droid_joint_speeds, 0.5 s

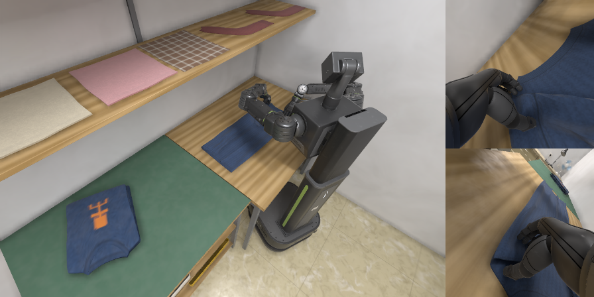R joints 64 58 -83 108 109 -64 -73, 397 -165 796, 0 2 -100, -37 93 2, 54, tips 13 6 105, 17 72 105, 3 73 105, -11 73 102, -23 74 92. L joints 82 6 -105 60 104 -38 -21, 582 -89 796, -1 2 -100, -37 93 2, 54, tips 13 -6 105, 18 -72 105, 3 -73 105, -11 -73 102, -23 -75 91. Torso joints 650. Base. Camera -432 769 1766, 59 -30 -75, -43 -90 2

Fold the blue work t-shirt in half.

[-0.02, 0.00, 0.00, -0.02, 0.01, 0.01, -0.03, 0.33, 0.000, 0.000, 0.000, 0.000, 0.000, 0.000, 0.000, 0.000, 0.000, 0.000, 0.000, 0.000, 0.000, 0.000, 0.000, -0.01, -0.02, 0.00, -0.03, 0.00, -0.02, -0.01, 0.33, 0.000, 0.000, 0.000, 0.000, 0.000, 0.000, 0.000, 0.000, 0.002, 0.000, 0.000, 0.000, 0.000, 0.000, 0.000, -0.001, 0.000, 0.000, 0.000]
